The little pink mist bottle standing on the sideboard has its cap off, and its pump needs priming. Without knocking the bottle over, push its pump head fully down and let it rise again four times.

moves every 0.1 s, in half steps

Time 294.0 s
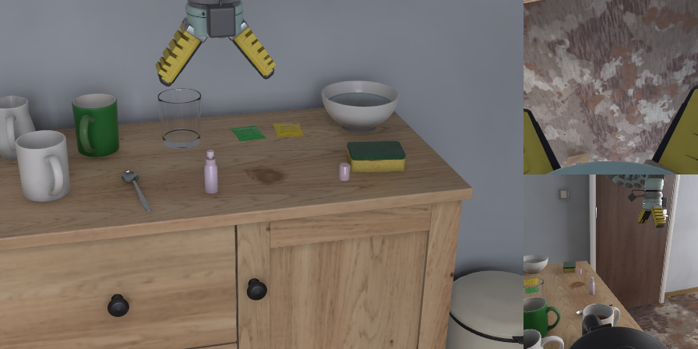C526 R484591501499600500597501523087e525541496

R500500500500500500460
R496502509501496502460
R491504521505490504460
R484510537511484507500
R479518551516476512500
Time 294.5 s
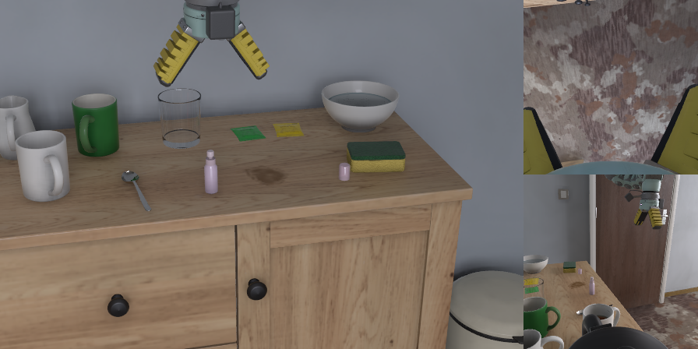C526 R483592505497600503596502529084e525543497

R477526564517472513460
R479530568517472513460
R483536567517472513460
R487542565518470515460
R490544566518470515460
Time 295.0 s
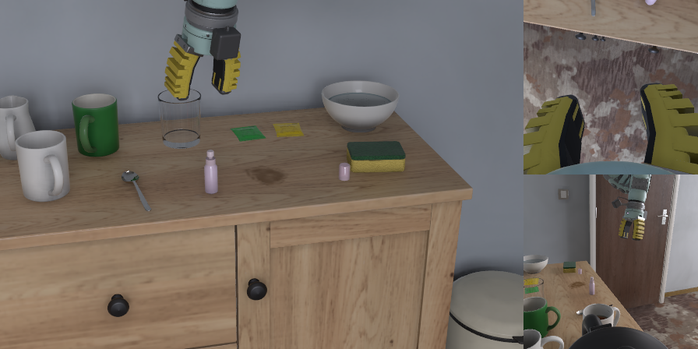C526 R478600522483597516585506553046e527552504

R492548567517470513460
R495552567517470513462
R498554568515470514500
R504558567516470516500
R504558567518472515500
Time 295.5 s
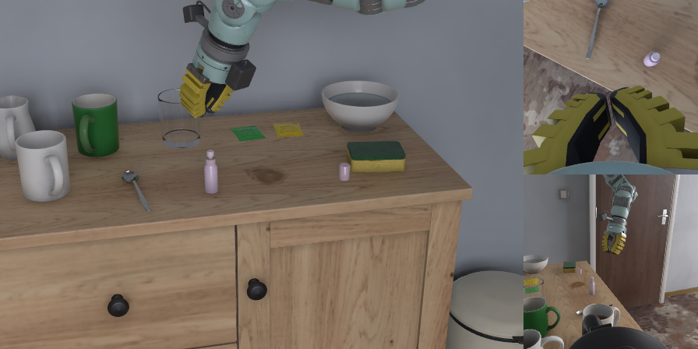C526 R476614540466591524567506574003e534563514

R510562566518472515500
R510564566515470514500
R514560556514474513500
R512546544510480510500
R510530525506488506500
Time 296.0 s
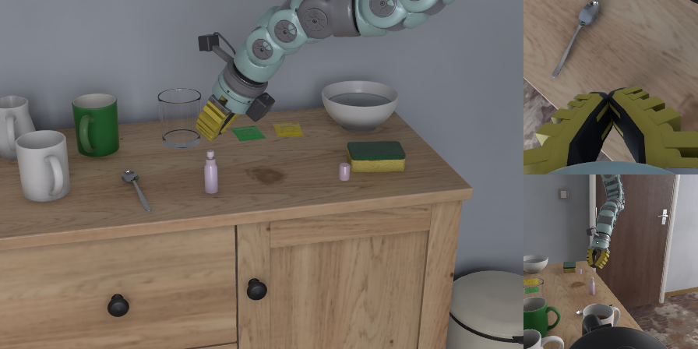C526 R479629555451583526548501588000e542574527

R504512511
R501504502
hold
hold
R495506503
R486516508
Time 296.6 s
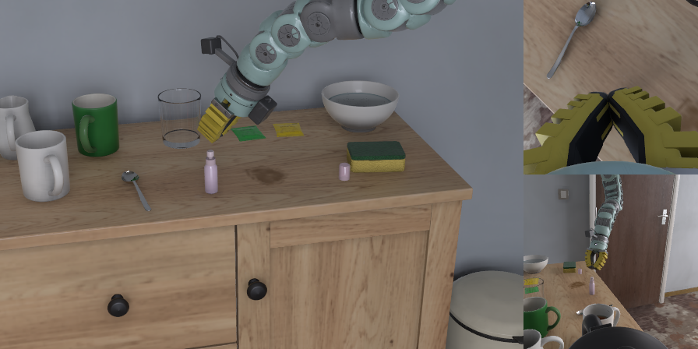C526 R479631557449582526546500589000e543575529

R481524511
R485530511
R494530506
R501524502
R508520498
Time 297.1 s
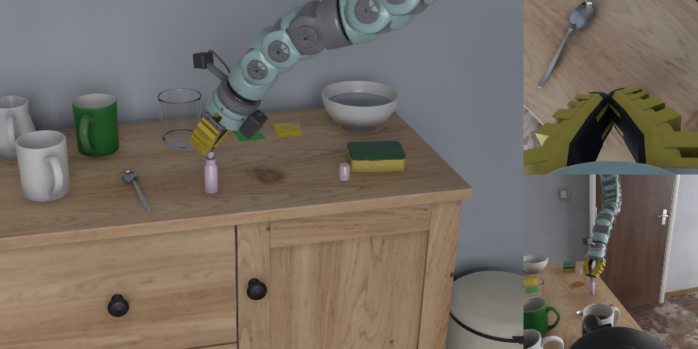C526 R476637559449582526546500589000e538577532

R510518497
R510516497
hold
hold
hold
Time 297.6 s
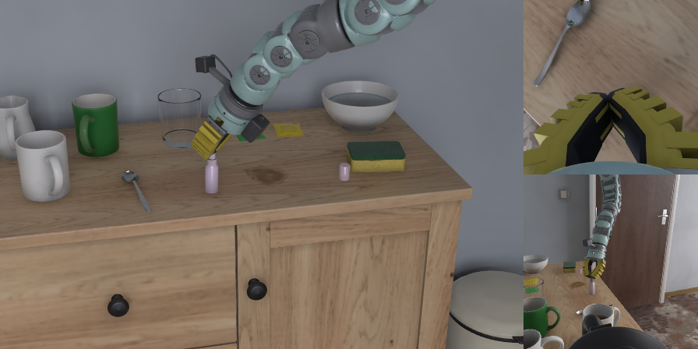C526 R477639559449582526546500589000e539578532

R502502496
R499490498
R496488500
R499494498
R502504499
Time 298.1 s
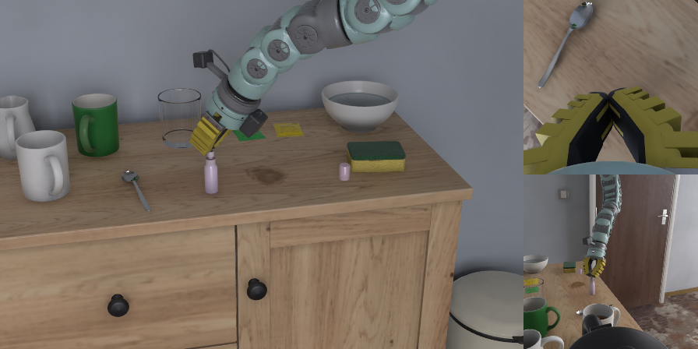C526 R476637559449582526546500589000e538577532

R505514497
R508518498
R510518497
R510516497500500500500
R508512498
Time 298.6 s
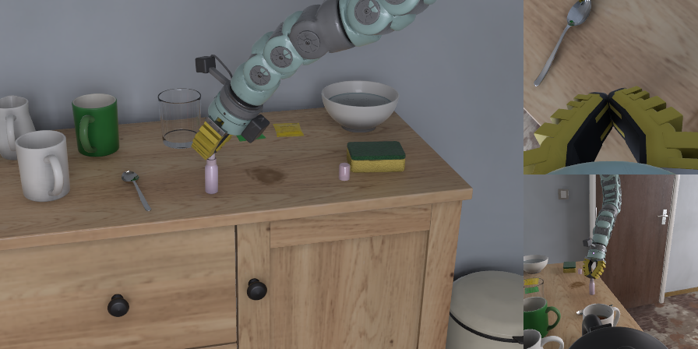C526 R477639559448581527546500589000e539577532

R503502498
R497490499
R493486500
R497492499
R502504499
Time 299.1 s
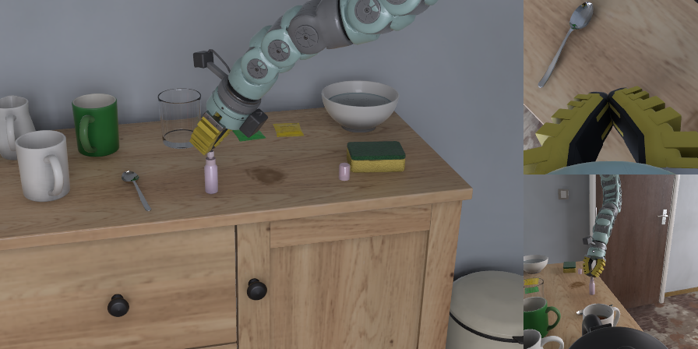C526 R476637559449582526546500589000e538577532

R506516499
R508518498
R510518497
hold
hold
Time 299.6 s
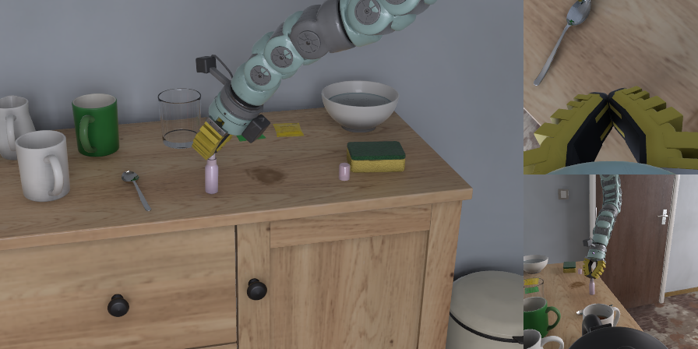C526 R477639559448581527546500589000e539577532

R501502497
R496490500
R494486501
R498492501
R502504499
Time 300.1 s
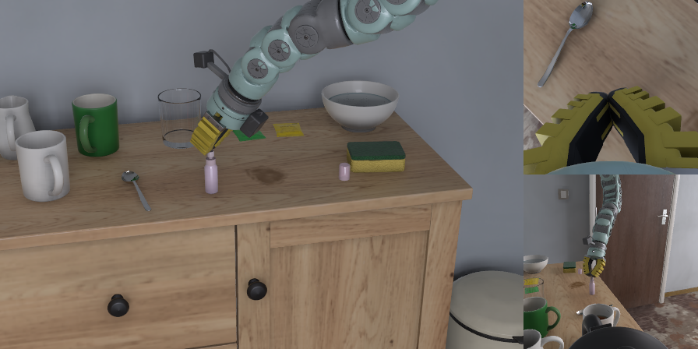C526 R476637559449582526546500589000e539577532

R505514497
R508518498
R510518497
R508516498
R507512496
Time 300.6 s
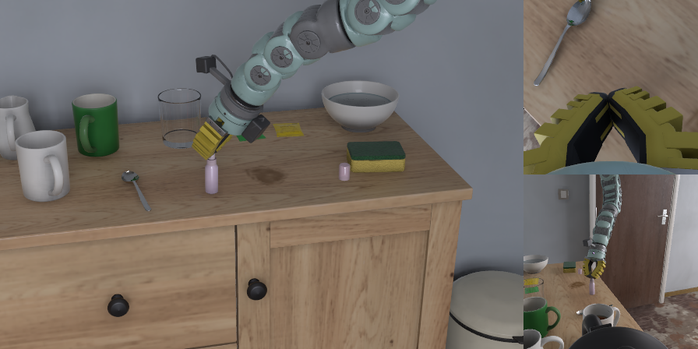C526 R477639559448581527546500589000e539577532

R501502497
R497490499
R494480501
R497478499
R497484499
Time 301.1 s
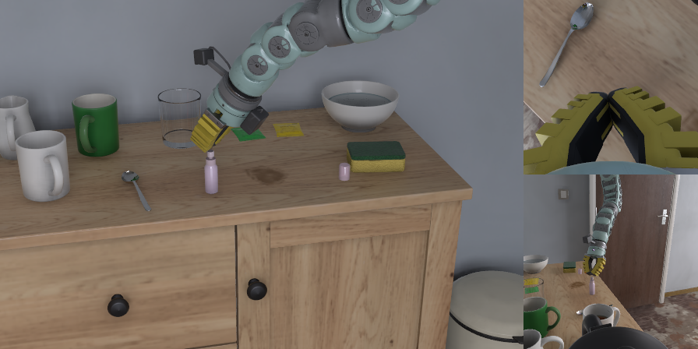C526 R477635558449582526546500589000e539577531

R499492498
R498496501
hold
R498496501500500500540
R502480499500500500540
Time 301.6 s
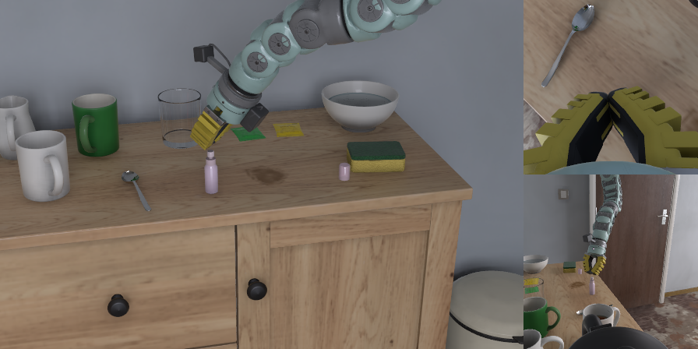C526 R476634558449582526546500589000e539576531

R507462496500500500540
R519446489500500500540e531486489
R528434484501500502540
R539434480500500500540
R540438481502500499540
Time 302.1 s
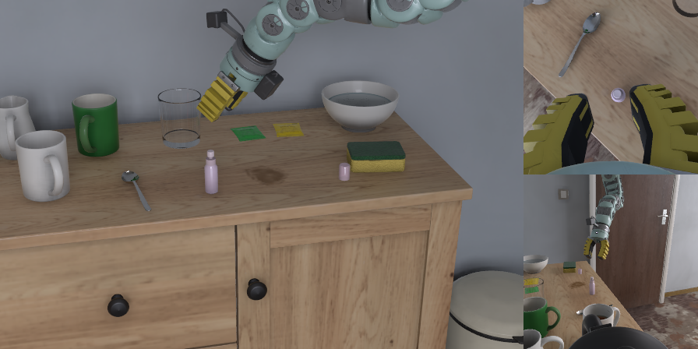C526 R483618555449582526546501589037e547572527

R534450487502500499540
R525466490500500500540
R513484495500500500537
R505494497
hold
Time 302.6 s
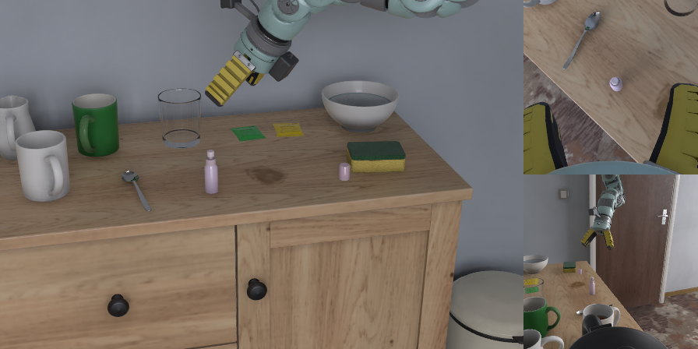C526 R487612553449582526546500589078e553569524

hold
hold
hold
hold
hold
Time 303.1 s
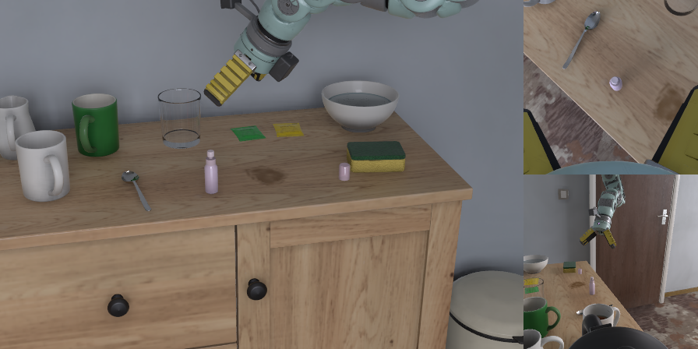C526 R488612553449582526546500589087e553569524

hold
hold
hold
hold
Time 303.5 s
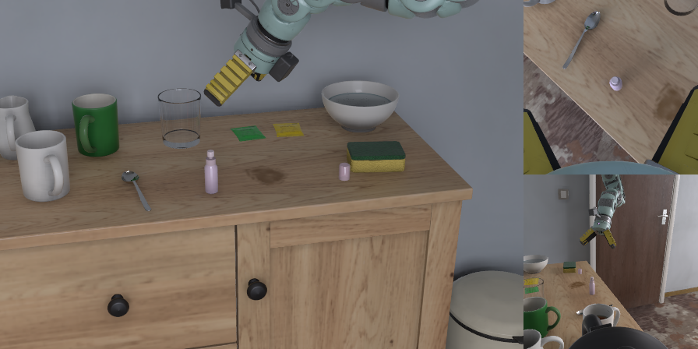C526 R488612553449582526546500589087e553569524

hold
hold
hold
hold
hold
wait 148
done
